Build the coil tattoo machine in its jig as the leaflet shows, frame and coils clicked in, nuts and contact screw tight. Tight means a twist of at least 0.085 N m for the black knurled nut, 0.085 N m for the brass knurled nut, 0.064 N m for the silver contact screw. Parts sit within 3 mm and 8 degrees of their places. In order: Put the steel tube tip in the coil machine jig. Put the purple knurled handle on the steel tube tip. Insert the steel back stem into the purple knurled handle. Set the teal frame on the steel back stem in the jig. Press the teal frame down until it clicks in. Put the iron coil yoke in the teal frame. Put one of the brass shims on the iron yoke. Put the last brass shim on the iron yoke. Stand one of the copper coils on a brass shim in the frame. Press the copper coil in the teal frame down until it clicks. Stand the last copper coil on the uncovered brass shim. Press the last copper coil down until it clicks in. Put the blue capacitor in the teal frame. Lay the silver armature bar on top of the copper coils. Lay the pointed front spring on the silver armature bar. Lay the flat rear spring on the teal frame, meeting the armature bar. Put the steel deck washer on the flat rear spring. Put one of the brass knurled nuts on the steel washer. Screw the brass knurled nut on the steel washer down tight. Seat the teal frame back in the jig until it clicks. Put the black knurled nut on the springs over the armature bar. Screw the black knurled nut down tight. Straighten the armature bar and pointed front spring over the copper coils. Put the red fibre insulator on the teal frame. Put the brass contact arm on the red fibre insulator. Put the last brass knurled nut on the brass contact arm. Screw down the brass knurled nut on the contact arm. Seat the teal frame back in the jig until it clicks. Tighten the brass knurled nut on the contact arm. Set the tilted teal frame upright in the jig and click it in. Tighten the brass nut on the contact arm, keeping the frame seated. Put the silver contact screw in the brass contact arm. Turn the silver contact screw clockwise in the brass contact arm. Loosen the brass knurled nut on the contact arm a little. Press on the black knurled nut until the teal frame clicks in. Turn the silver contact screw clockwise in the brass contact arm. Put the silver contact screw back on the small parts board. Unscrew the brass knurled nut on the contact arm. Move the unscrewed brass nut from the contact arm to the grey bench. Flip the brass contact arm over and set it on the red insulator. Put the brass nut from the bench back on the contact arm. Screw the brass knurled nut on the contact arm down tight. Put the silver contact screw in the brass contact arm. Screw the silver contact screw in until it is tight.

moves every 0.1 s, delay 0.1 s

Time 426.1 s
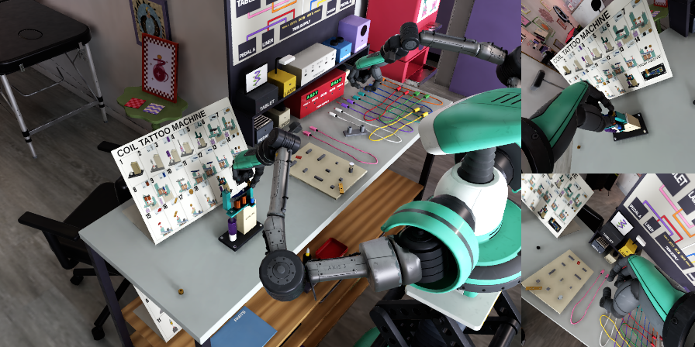C541 R576687573500600499414500550005t518533606i518562608m507543574r490540566l479539560e681656554 L489716497497600501586503449001t511465625i520442626m507456575r490459567l479460560e510700404

Lt500488498i502510497
hold
Lt496499499i503499500
Lt495501499i505496500
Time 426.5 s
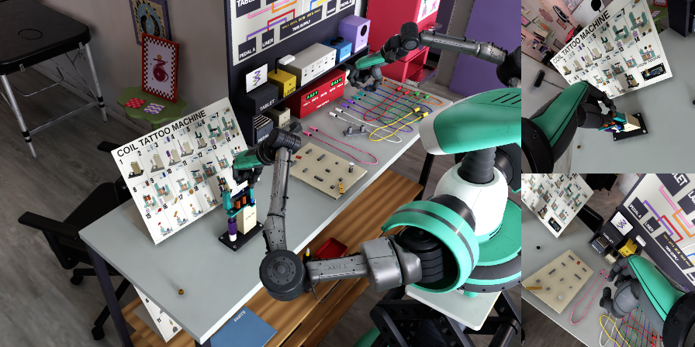C541 R577687573499600499414500550005t518533606i518562608m507543574r490540566l479539560e681656554 L490716497497600501586503449000t507462625i524446625m507456575r490459567l479460560e510700404

Lt496502500i503495501
Lt501505500i498494500
Lt508506500i492494500
Lt512506500i489495500
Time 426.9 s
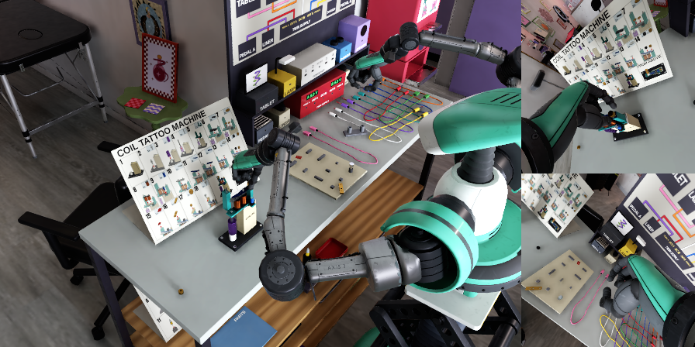C541 R576687573500600499414500550005t518533606i518562608m507543574r490540566l479539560e681656554 L489716497497600501586503449004t506466625i524439626m507456575r490459567l479460560e510700404

Lt510503500i491498500
Lt506497499i495503499
Lt502491499i499509499
Lt501488498i501511498
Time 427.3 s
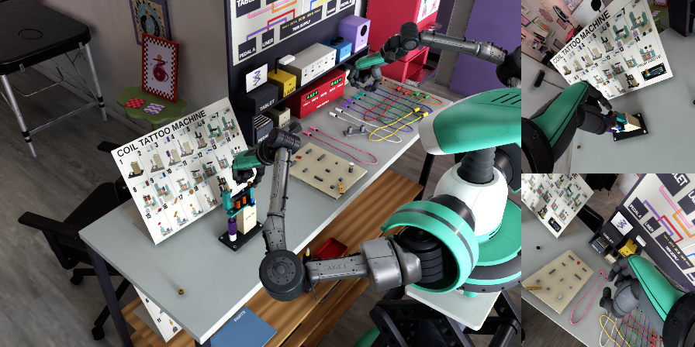C541 R576687573500600499414500550005t518533606i518562608m507543574r490540566l479539560e681656554 L489716497497600501586503449006t515468625i515439625m507456575r490459567l479460560e510700404

Lt499490498i502509498
hold
Lt498491498
Lt498490498i503509498
Lt497489498
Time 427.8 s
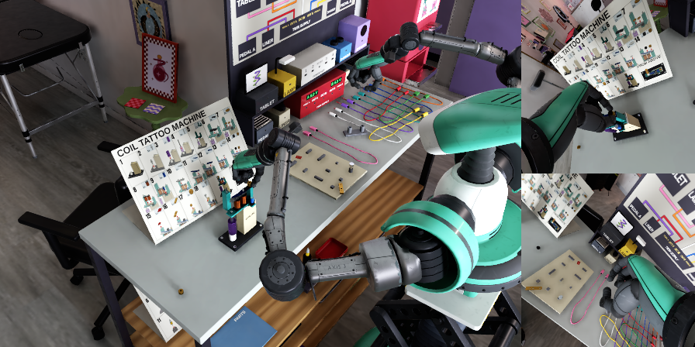C541 R576687573500600499414500550005t518533606i518562608m507543574r490540566l479539560e681656554 L489716497497600501586503449002t513465625i517442626m507456575r490459567l479460560e510700404

Li504509498
Lt498488497i503510497
Lt499488498i502510497
hold
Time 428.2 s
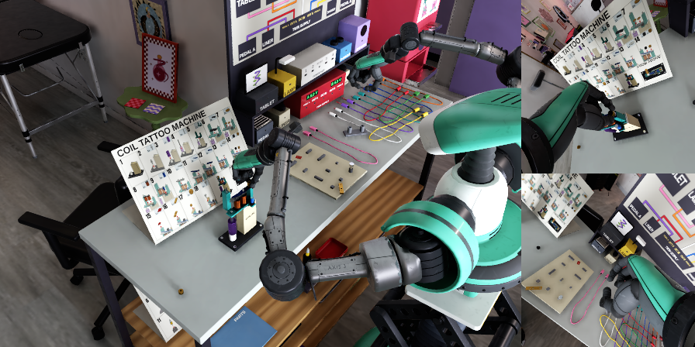C541 R577687573499600499414500550005t518533606i518562608m507543574r490540566l479539560e681656554 L490716497497600501586503449000t509464625i523444626m507456575r490459567l479460560e510700404

Lt497497500i503500500
Lt495500499i505497500
Lt496501499
Lt500503499i501495500
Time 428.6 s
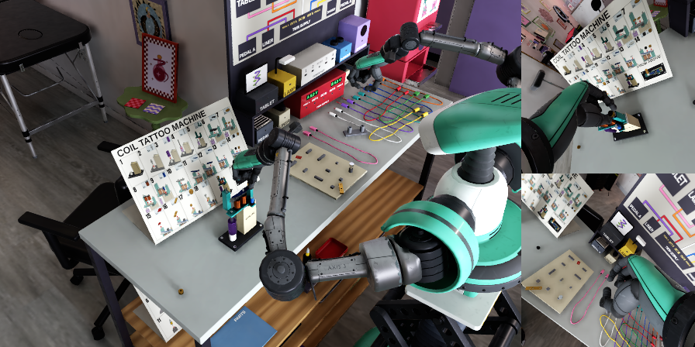C541 R576687573500600499414500550005t518533606i518562608m507543574r490540566l479539560e681656554 L489716497497600501586503449000t503462625i527444626m507456575r490459567l479460560e510700404

Lt506507500i495494500
Lt511507500i490494500
Lt511505500i489496500
Lt507499500i493501500
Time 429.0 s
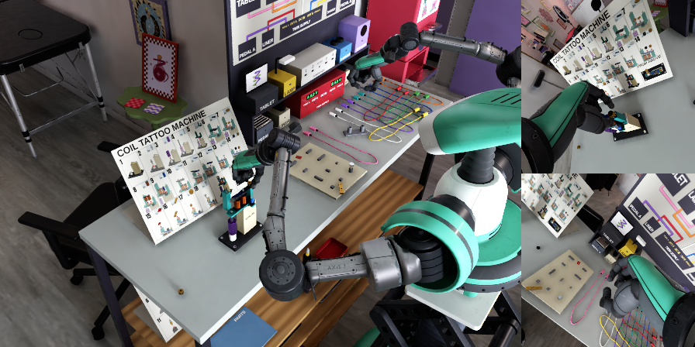C541 R576687573500600499414500550005t518533606i518562608m507543574r490540566l479539560e681656554 L489716497497600501586503449008t511469625i520437626m507456575r490459567l479460560e510700404

Lt503493499i497507499
Lt502489498i501511498
Lt499490498i502510498
hold
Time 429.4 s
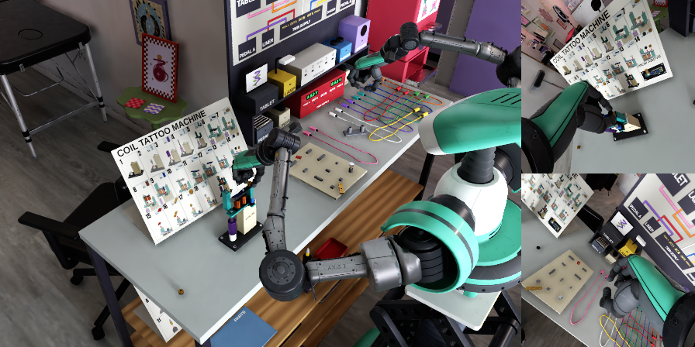C541 R576687573500600499414500550005t518533606i518562608m507543574r490540566l479539560e681656554 L489716497497600501586503449002t515466625i516441626m507456575r490459567l479460560e510700404

Lt498491498i502508498
Lt498490498i502509498
Lt497490498i503509498
Lt498489498i504509497
Lt498488498i503510497
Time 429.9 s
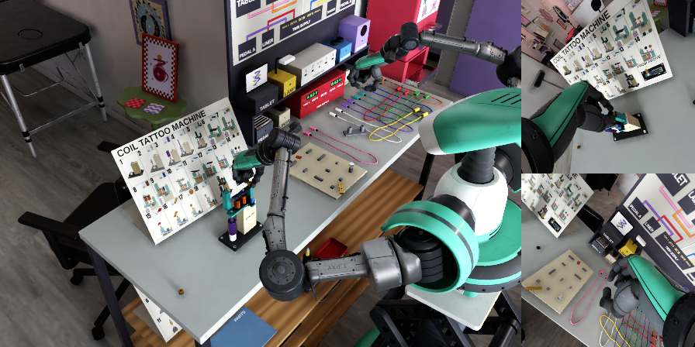C541 R576687573500600499414500550005t518533606i518562608m507543574r490540566l479539560e681656554 L489716497497600501586503449002t512465625i518442626m507456575r490459567l479460560e510700404

Lt499488498i502510497
Lt500488498
Lt497497499i502501500
Lt496499499i504498500
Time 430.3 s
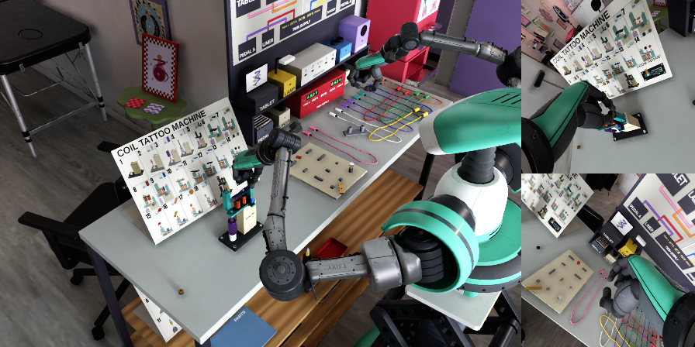C541 R577687573499600499414500550005t518533606i518562608m507543574r490540566l479539560e681656554 L490716497497600501586503449000t507463625i523446626m507456575r490459567l479460560e510700404

Lt495501499i505497500
Lt498502500i503496500
Lt503505500i497494500
Lt509507500i491494500
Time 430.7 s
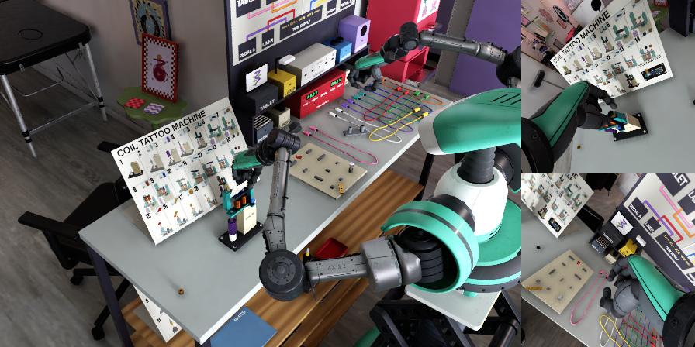C541 R576687573500600499414500550005t518533606i518562608m507543574r490540566l479539560e681656554 L489716497497600501586503449000t502464625i528442626m507456575r490459567l479460560e510700404

Lt512506500i488495500
Lt510502500i492499500
Lt505496499i496504499
Lt502490498i500510498
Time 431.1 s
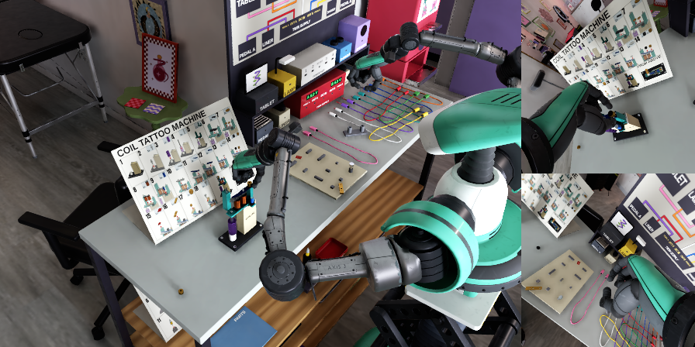C541 R576687573500600499414500550005t518533606i518562608m507543574r490540566l479539560e681656554 L489716497497600501586503449009t514470625i516436626m507456575r490459567l479460560e510700404

Lt501488498i501511498
Lt498491498
L500500500t498491498i502508498
Lt498491498i503509498
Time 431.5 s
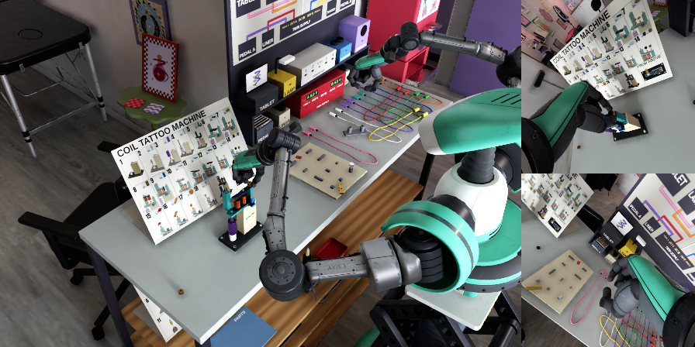C541 R576687573500600499414500550005t518533606i518562608m507543574r490540566l479539560e681656554 L489716497497600501586503449002t515465625i516441626m507456575r490459567l479460560e510700404

Lt498490498i504509498
Lt497489498
Li503509497
Lt498488498i502510497
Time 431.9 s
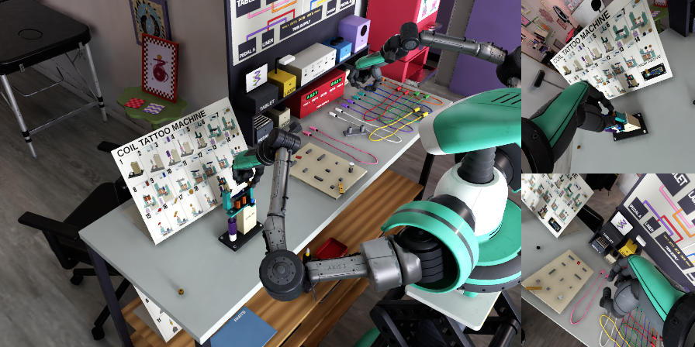C541 R576687573500600499414500550005t518533606i518562608m507543574r490540566l479539560e681656554 L489716497497600501586503449001t512465625i520442626m507456575r490459567l479460560e510700404

Lt500488498i502510497
hold
Lt497498499i503499500
Lt495501499i505497500
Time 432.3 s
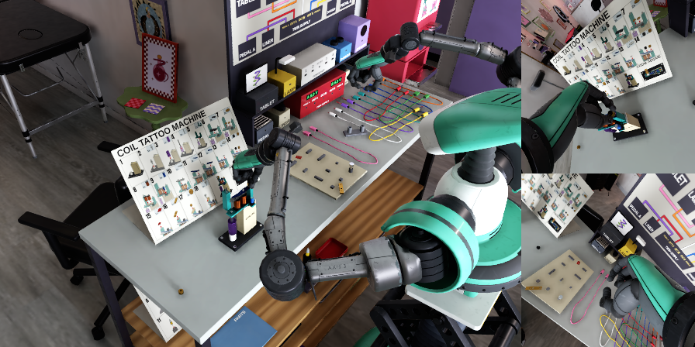C541 R577687573499600499414500550005t518533606i518562608m507543574r490540566l479539560e681656554 L490716497497600501586503449000t507462625i524446626m507456575r490459567l479460560e510700404

Lt496502500i504496501
Lt500504500i499494500
Lt507506500i493493500
Lt512506500i489494500
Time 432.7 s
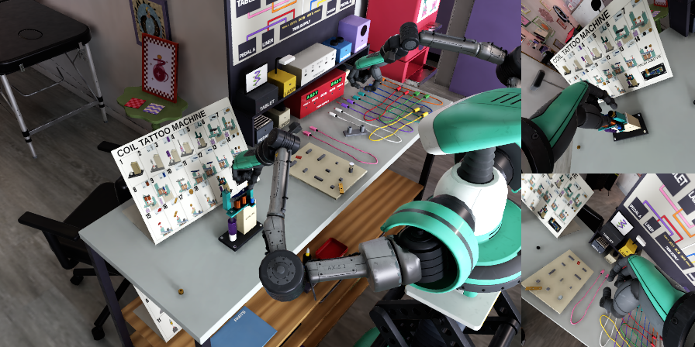C541 R576687573500600499414500550005t518533606i518562608m507543574r490540566l479539560e681656554 L489716497497600501586503449001t503464625i528442626m507456575r490459567l479460560e510700404

Lt511503500i490497500
Lt506499499i494502499
Lt503493499i499508499
Lt501489498i501511498
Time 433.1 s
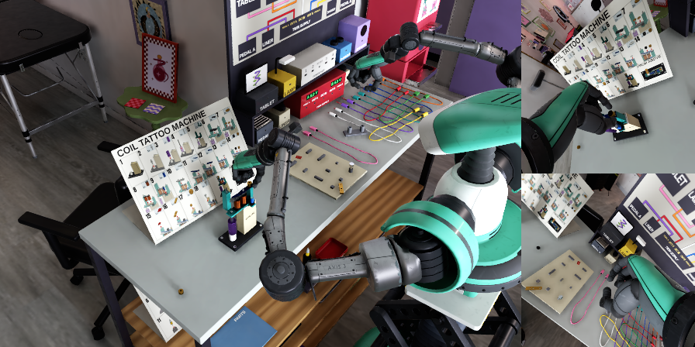C541 R576687573500600499414500550005t518533606i518562608m507543574r490540566l479539560e681656554 L489716497497600501586503449007t515468625i516437626m507456575r490459567l479460560e510700404

Lt499490498i502510498
hold
Lt498491498
Lt498490498i502509498
Lt497490498i503509498
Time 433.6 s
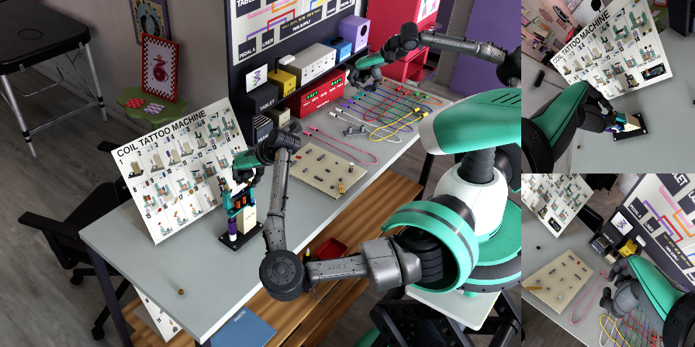C541 R576687573500600499414500550005t518533606i518562608m507543574r490540566l479539560e681656554 L489716497497600501586503449002t514466625i517442626m507456575r490459567l479460560e510700404

Lt498489498i504509498
Lt498488498i503510497
Lt499488498i502510497
Lt500488498
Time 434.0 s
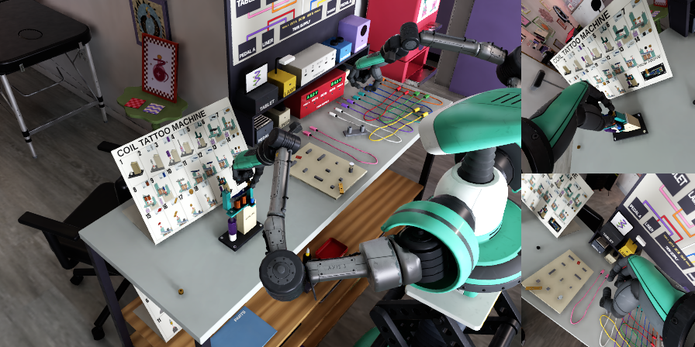C541 R577687573500600499414500550005t518533606i518562608m507543574r490540566l479539560e681656554 L490716497497600501586503449000t510464626i521443626m507456575r490459567l479460560e510700404

Lt497497499i503501500
Lt495499499i505498500
Lt495500499i505497500
Lt498503500i501496500
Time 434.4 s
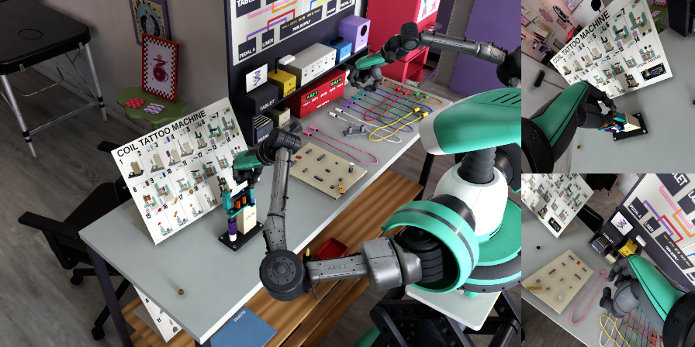C541 R577687573499600499414500550005t518533606i518562608m507543574r490540566l479539560e681656554 L490716497497600501586503449000t505463625i525445626m507456575r490459567l479460560e510700404

Lt504506500i495494500
Lt510507500i490494500
Lt512505500i489495500
Lt509501500i493500500
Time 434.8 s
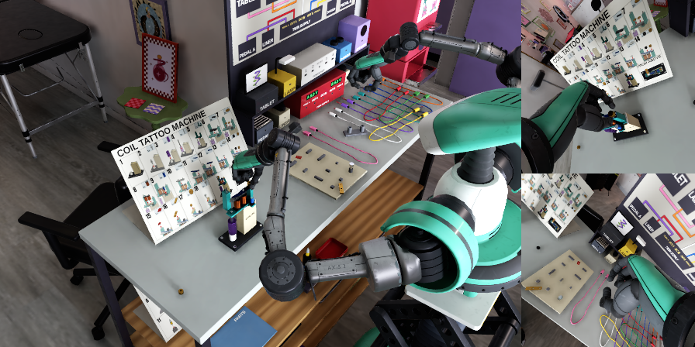C541 R576687573500600499414500550005t518533606i518562608m507543574r490540566l479539560e681656554 L489716497497600501586503449005t507467625i522438626m507456575r490459567l479460560e510700404

Lt504495499i497506499
Lt502490498i501511498
Lt501489498i502511498
Lt498491498
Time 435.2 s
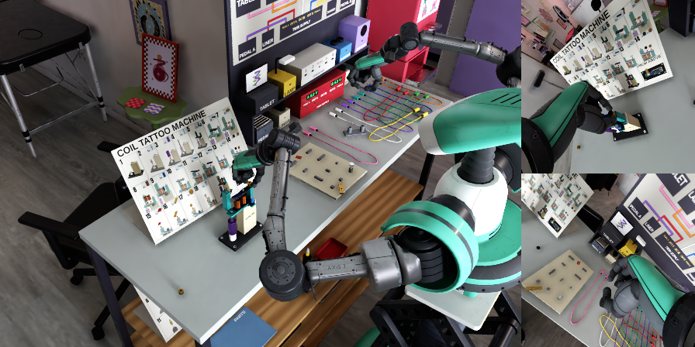C541 R576687573500600499414500550005t518533606i518562608m507543574r490540566l479539560e681656554 L489716497497600501586503449003t516466625i516441625m507456575r490459567l479460560e510700404

Lt498491498
Lt497491498i502508498
Lt497490498i503509497
Lt497489498i504509497
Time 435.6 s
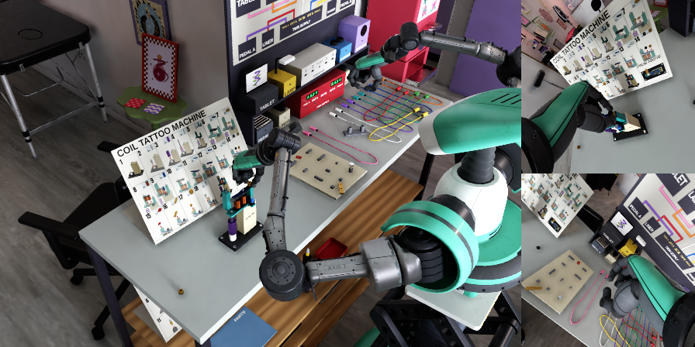C541 R576687573500600499414500550005t518533606i518562608m507543574r490540566l479539560e681656554 L489716497497600501586503449002t514466625i517441626m507456575r490459567l479460560e510700404

Lt498488498i504510497
Lt499488498
Lt499488498i501510498
hold
